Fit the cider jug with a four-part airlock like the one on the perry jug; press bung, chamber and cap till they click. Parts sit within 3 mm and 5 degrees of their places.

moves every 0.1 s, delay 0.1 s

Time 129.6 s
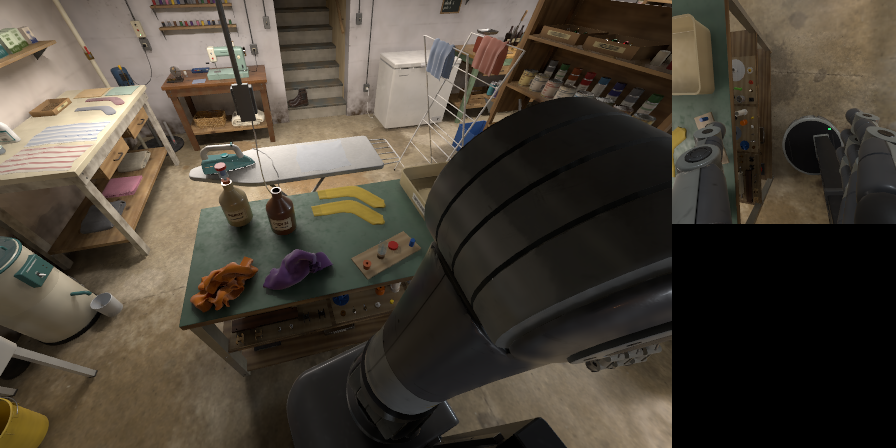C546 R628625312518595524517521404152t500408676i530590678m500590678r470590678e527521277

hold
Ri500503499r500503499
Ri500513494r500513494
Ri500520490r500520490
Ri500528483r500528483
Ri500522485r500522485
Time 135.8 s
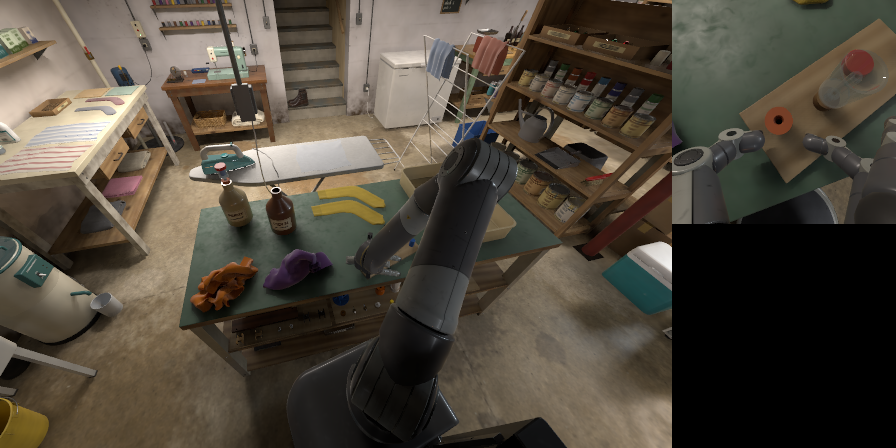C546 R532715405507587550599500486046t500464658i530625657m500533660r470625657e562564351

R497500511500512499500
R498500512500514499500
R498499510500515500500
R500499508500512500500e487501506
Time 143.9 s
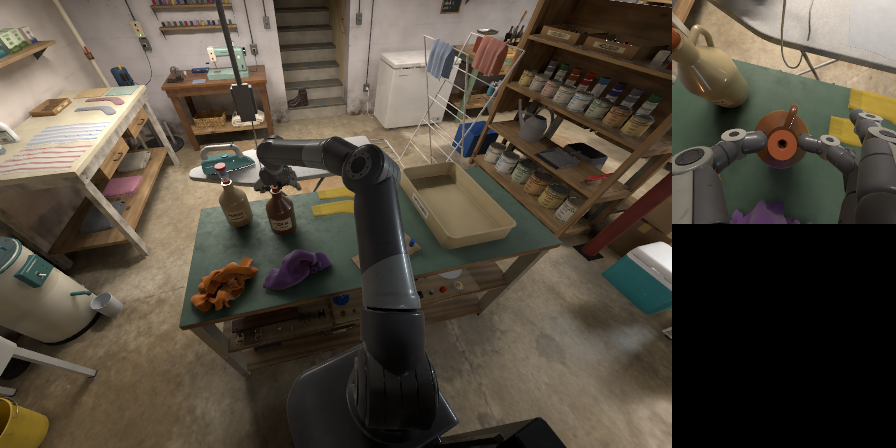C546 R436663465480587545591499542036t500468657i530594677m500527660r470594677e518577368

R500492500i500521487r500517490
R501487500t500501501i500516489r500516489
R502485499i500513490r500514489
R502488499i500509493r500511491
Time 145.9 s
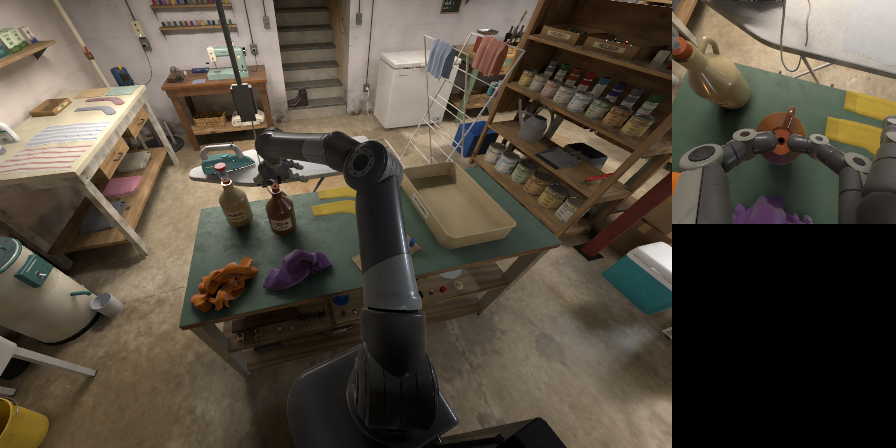C546 R437656465480587545591499542006t500481656i530622659m500511656r470622659e519574367

R500507499r500503498
R500508500
R500508500
R500509500m500501500
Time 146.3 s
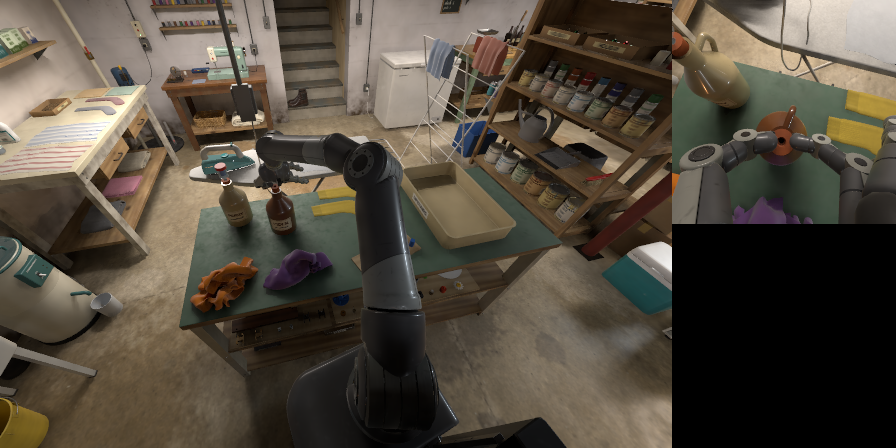C546 R437659465480587545591499542014t500480657i530624657m500517660r470626656e519575367

R500510500
R500512501
R500512501t500499502m500501501
R501512501t500498502m500502501
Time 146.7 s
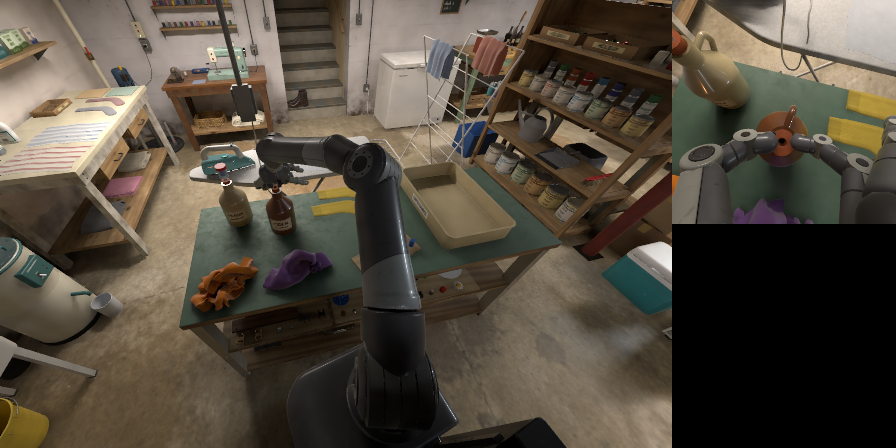C546 R436660466479587545591500542014t500480656i530624657m500518659r470625657e519576368

R501513500t500500501i500499501m500498500r500499501
Rt500502500i500494505m500495499r500496504
R501511501t500505499i500493506m500491497r500492507
Rt500505499i500492506m500491497r500491507
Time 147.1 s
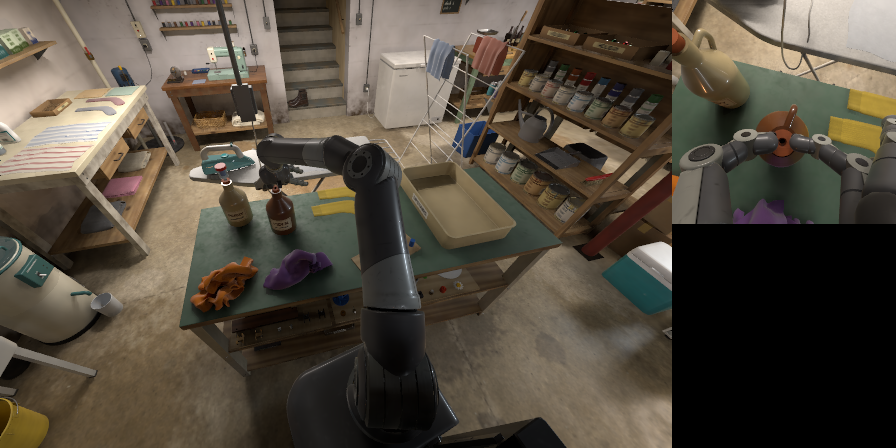C546 R436661465479587545591500542011t500481655i530621660m500516657r470623659e519576368

Rt500504500i500492506m500495498r500492507
R503503500t500501501m500499500
R505494497t500493503i500501499m500509503r500502499
R508485493500500500500t500483505i500509493m500520506r500508493
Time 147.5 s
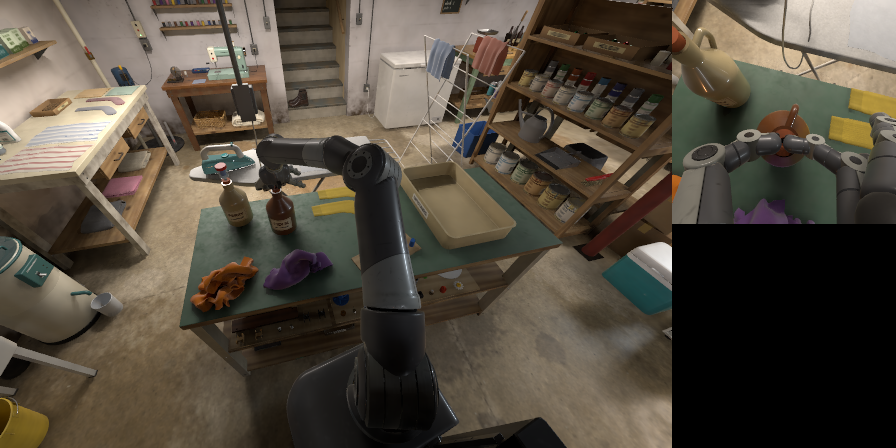C546 R436661465480587545591500542002t500484655i530613666m500510655r470614666e519576368

R516478486500502500500t500479505i500511491m500524506r500509492
R527483480500504500500i500509493r500508493
R537499479500505500500m500510501
R544513480499506500500t500495500
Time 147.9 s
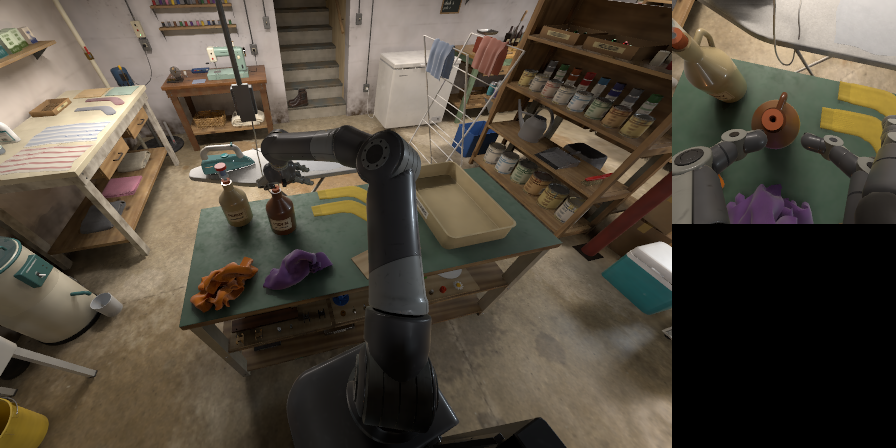C546 R445654458481587546592500538044t500465660i530624657m500533662r470623658e525566363

R546519480499507500500t500498500
R546518479499506500500
R546518478499506500500
R546518479499507500500
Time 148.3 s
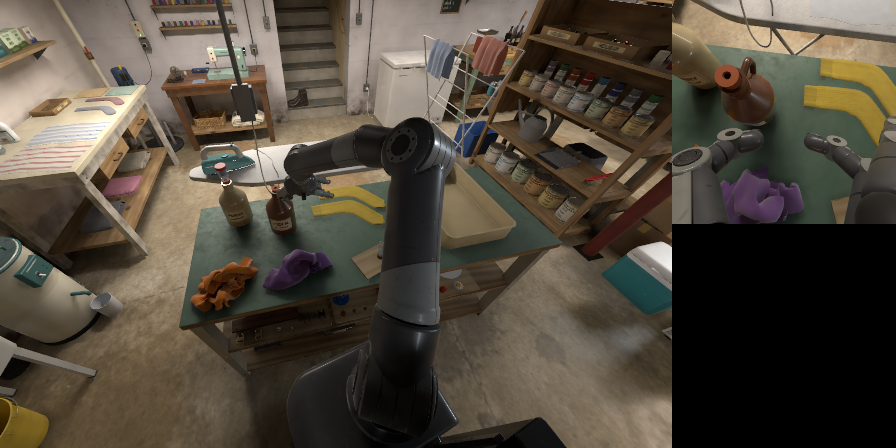C546 R466662449485587548596500529050t500462659i530625657m500535662r470625657e536557355

R545518479499507499500
R545518479499507499500
R545517479499507500500
R546518479499506500500
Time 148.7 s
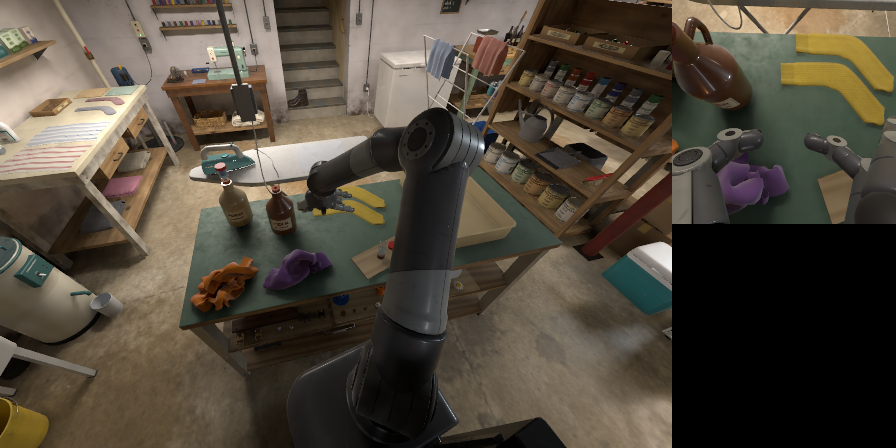C546 R486670439491587548598500518050t500462660i530625657m500535662r470625657e541549347

R546518479499506499500
R545518479499507499500e508493489
R545517480499507500500
R546518479499507500500
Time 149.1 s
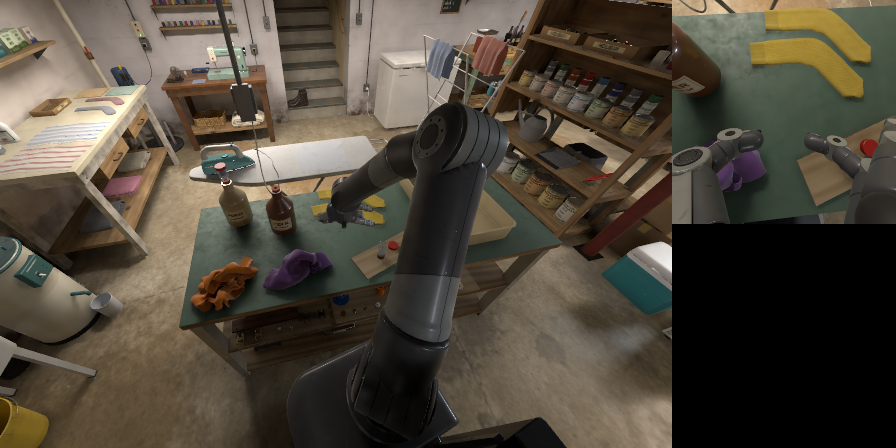C546 R504677431495587548600500510050t500462660i530625657m500535662r470625657e544545341

R546518479499507499500
R545518479499507499500e520502494
R545518479499507500500
R546518480500507500500
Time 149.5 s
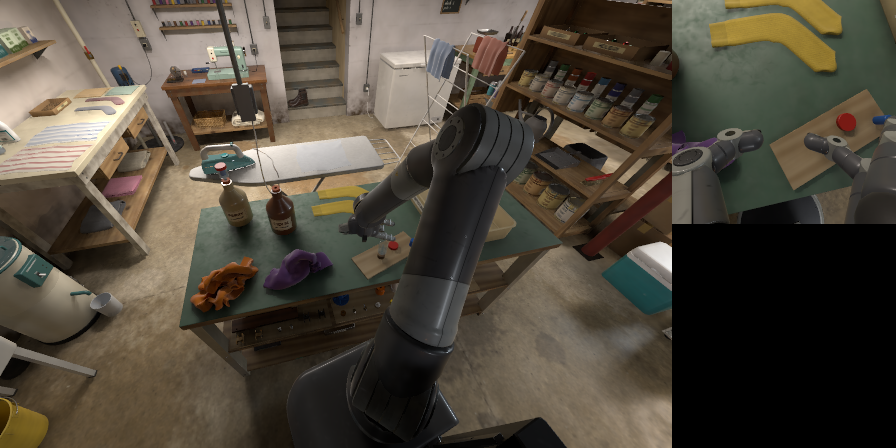C546 R527686421501588547600500498050t500462660i530625657m500535662r470625657e550544337

R543517481500506500500
R536515483500505500500
R528510487500504499500
R517507492499503500500
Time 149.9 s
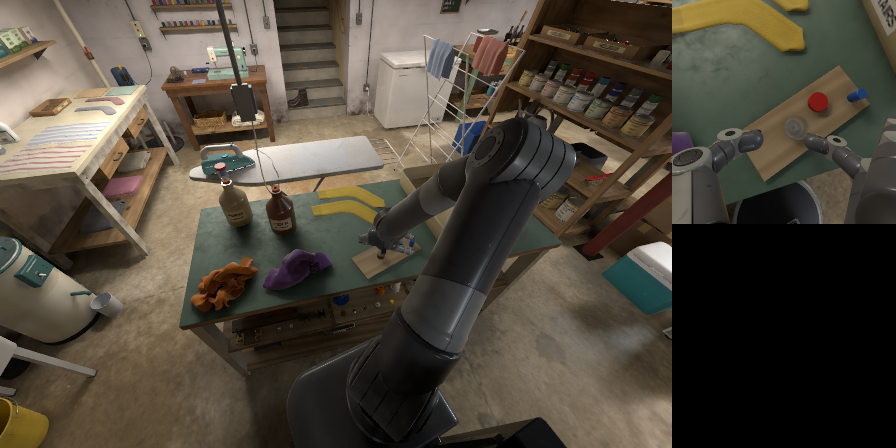C546 R544693413505588547599500489050t500462660i530625657m500535662r470625657e563548334

R507503497
hold
hold
hold
R500506504e507508505
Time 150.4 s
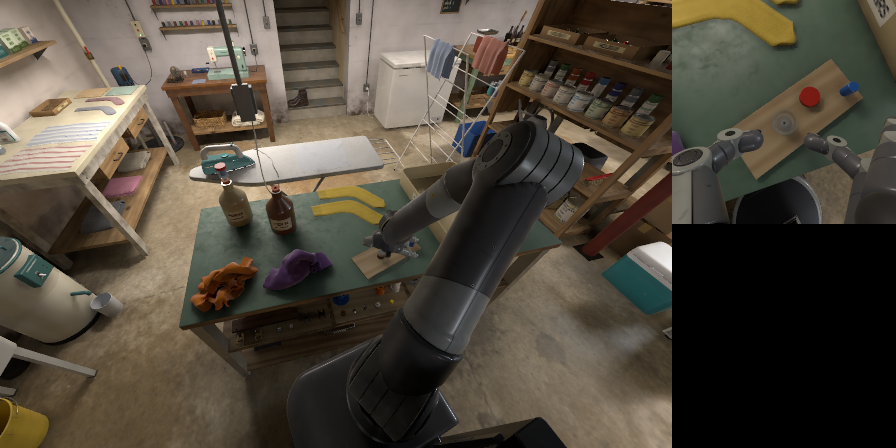C546 R547694412505588546599500488050t500462660i530625657m500535662r470625657e566549333

R501512508
R502518510
R502522510
R501524508501500499500
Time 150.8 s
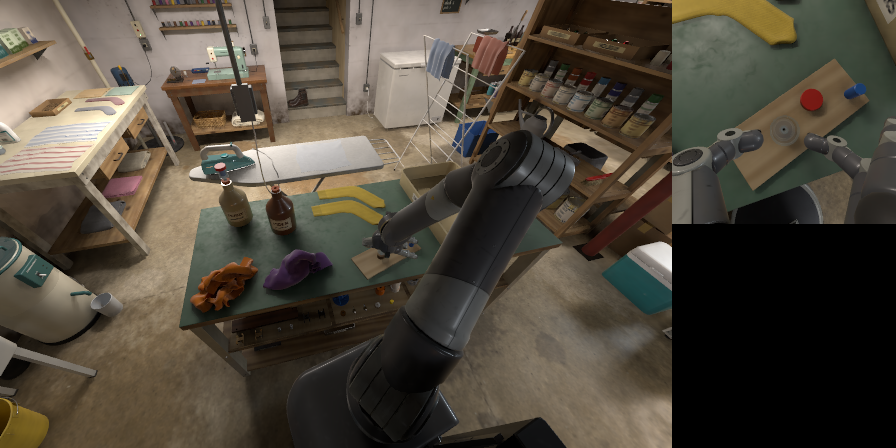C546 R548700415505589546599500488050t500462660i530625657m500535662r470625657e569554336

R501523508
R501519506
R500514504
R500507502
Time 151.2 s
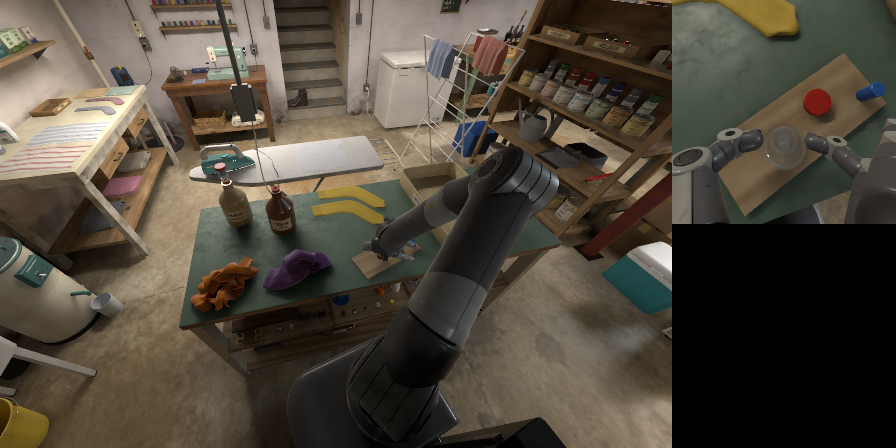C546 R548710418506588547599500488050t500462660i530625657m500535662r470625657e574564342

hold
hold
hold
Rt500508498m500492498
Rt500512498m500488498
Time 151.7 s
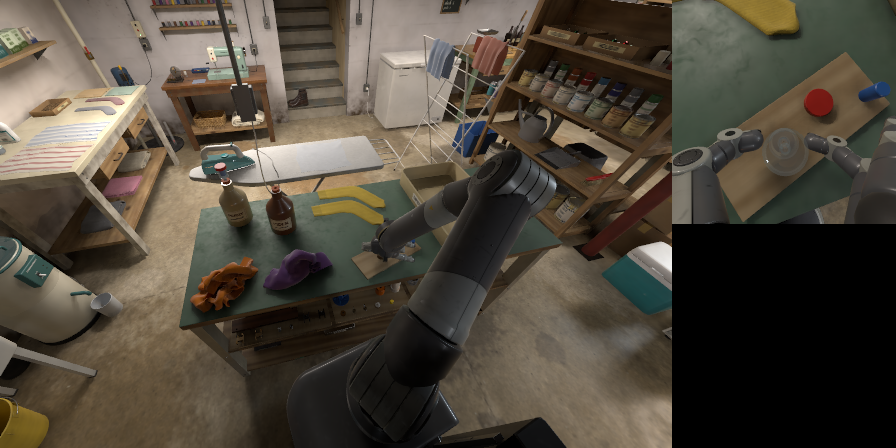C546 R548711418506588547599500488050t500462660i530625657m500535662r470625657e575566343

hold
Rm500495500
Rt500503498i500499501m500494497r500499501
Rt500509495i500496504m500482491r500494505
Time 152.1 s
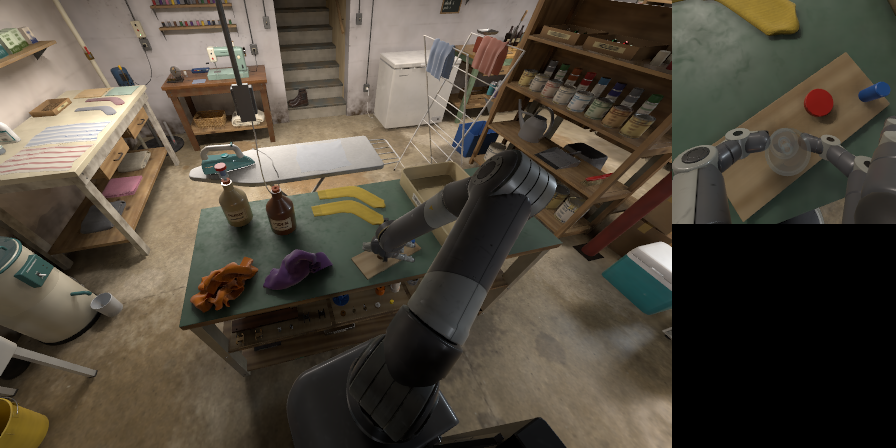C546 R548710418506588547599500488033t500471658i530625657m500528661r470625657e575566343

Rt500516491i500492507m500471483r500493506
Rt500518491i500491507m500470483r500492506
Rt500518491i500492507m500470483r500492506
Rt500518492i500492506r500492506
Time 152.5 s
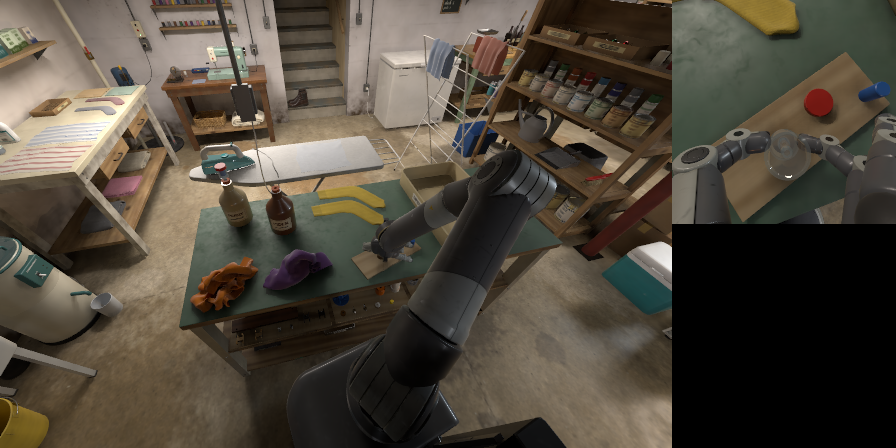C546 R549711418506588547599500488030t500472657i530618663m500526659r470618662e575566343

Ri500492505r500492505
Ri500492505r500492505
Ri500493504r500492505
R500495500i500492505r500492505
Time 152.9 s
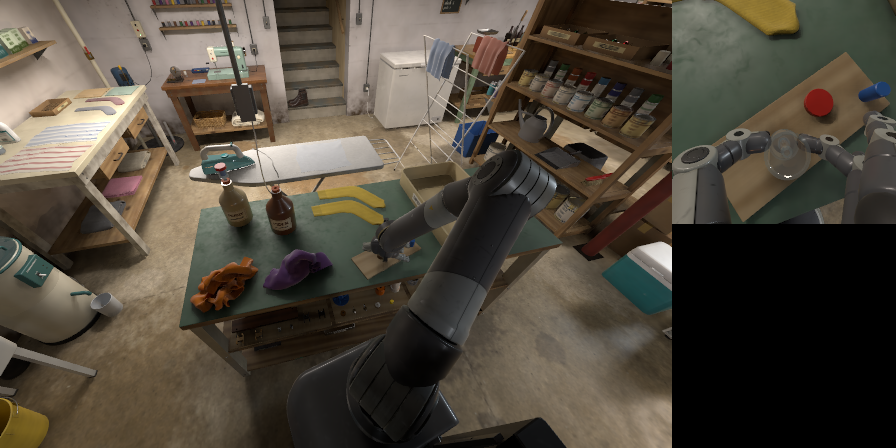C546 R548711418506588547599500488030t500473657i530607670m500526659r470607670e575566343

R500485500i500492504r500492505
R498474501r500493504e485475490
R493463502500499500500e475466487
R482462506500497500500i500496502e465465490
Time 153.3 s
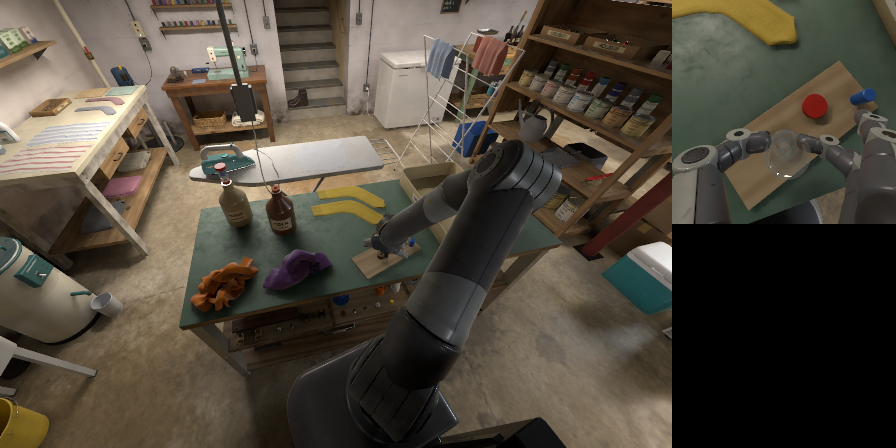C546 R548704419506588547599500488030t500473657i530599674m500526659r470599675e572560341

R468469511499495500500e460473497
R459476515499494500500e459481503
R456478516500494500500e460485503
R456478515500493500500e466488501
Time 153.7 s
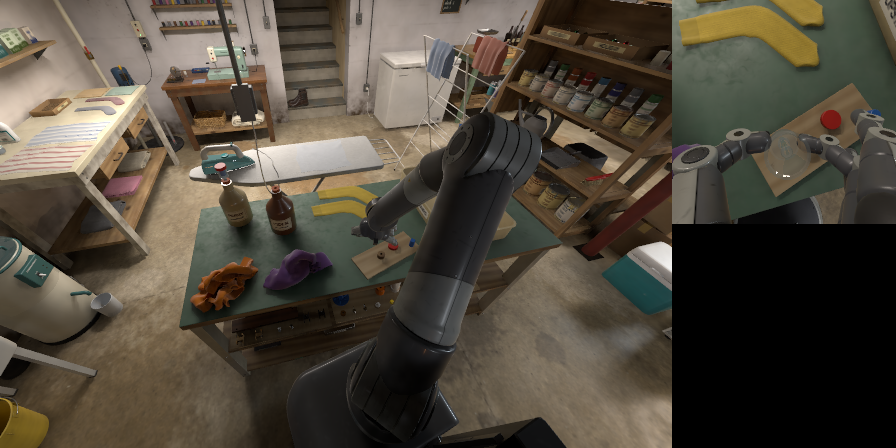C546 R536690423503588547600500494030t500473657i530596676m500526659r470597676e556548339

R456477514500493500500e475491500
R457478515500493500500e485495501
R457478515500493500500e493500502
R456478515500494500500e497503504
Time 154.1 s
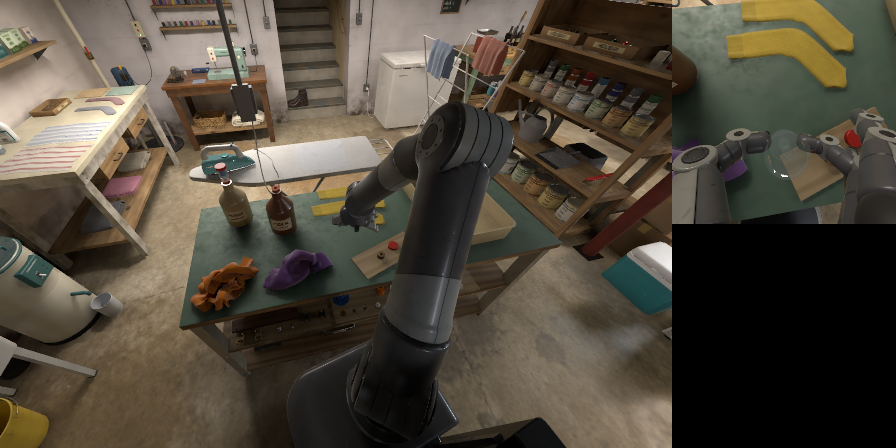C546 R514679431497588547600500506030t500473657i530595676m500526659r470597676e544544339

R457478515500494500500e498504506
R457478515500493501500
R457478515500493501500
R457478515500493501500
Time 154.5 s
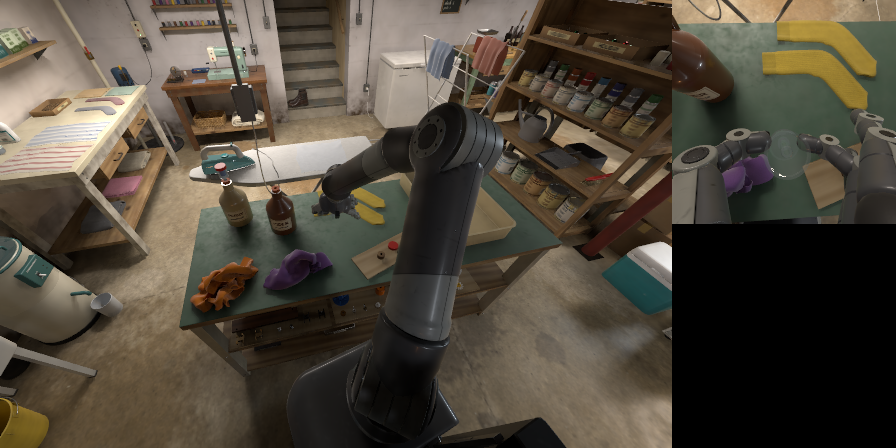C546 R495670437493588547599500516030t500473657i530595676m500526659r470597676e543545342

R455478515500493500500
R456478515500493500500
R456478515501494501500
R457478515501494501500
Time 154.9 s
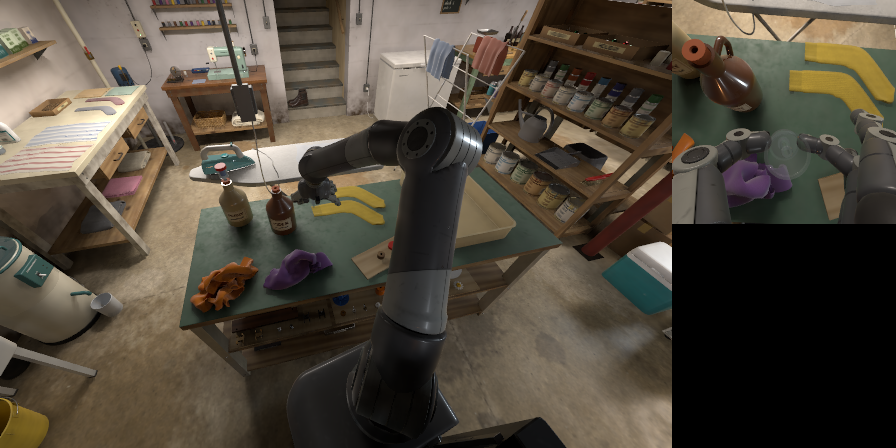C546 R475660444488588545597500526030t500473657i530595676m500526659r470597676e540549347

R456478515500493500500
R457478515500493500500
R457478515501494500500
R458481515501494501500
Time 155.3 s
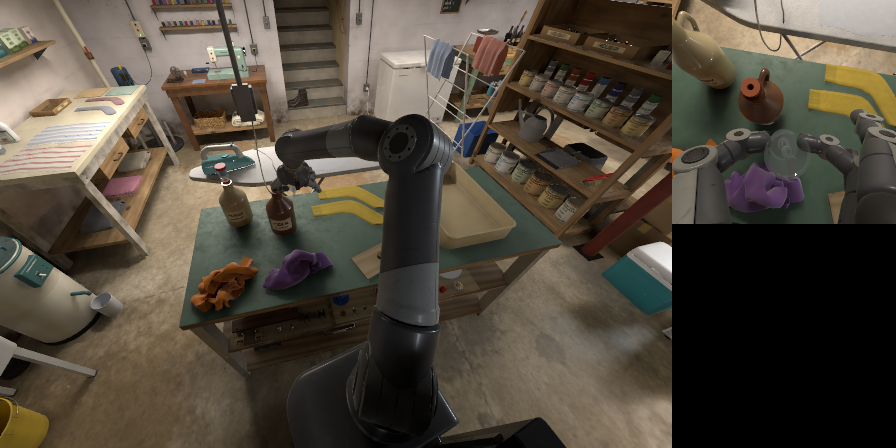C546 R456650451483588544594500535030t500473657i530595676m500526659r470597676e534555353

R460489514500494501500
R471500510500495500500
R486511505
R497512501
